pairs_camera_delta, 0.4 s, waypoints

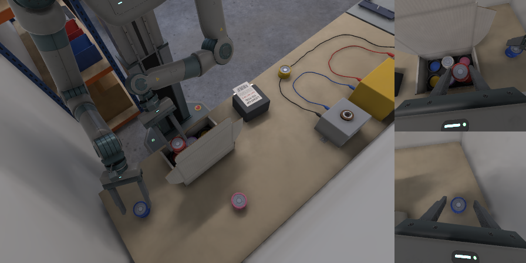R -221 273 852, 24 88 42, -97 26 1, 85. L -77 42 892, 46 77 44, -79 58 -19, 55. Base. Camera 908, -14 -48 -87

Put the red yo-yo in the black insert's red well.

R: position x=+0 y=+0 z=+1 rotation rx=+0.0 ry=-0.1 rz=+0.0 | L: position x=-20 y=+13 z=+5 rotation rx=-0.2 ry=-0.4 rz=+0.0 grip=-6 | base forward=+0 left=+0 turn_left=+0.0
